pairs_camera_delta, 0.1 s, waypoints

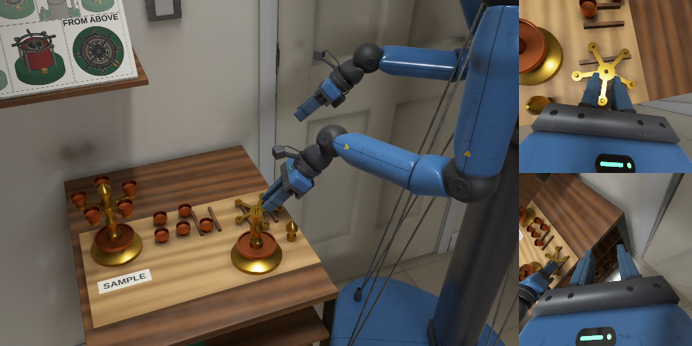R 115 -164 1399, -71 56 43, 23 -38 89, 42. L 23 71 1265, -64 64 42, -6 -58 81, 24. Base. Camera 845, 0 -81 -59

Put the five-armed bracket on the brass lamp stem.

R: position x=+0 y=+0 z=+0 rotation rx=-0.3 ry=+0.2 rz=+0.2 | L: position x=+0 y=+6 z=+5 rotation rx=+0.2 ry=-0.4 rz=-0.7 | base forward=+0 left=+0 turn_left=+0.0
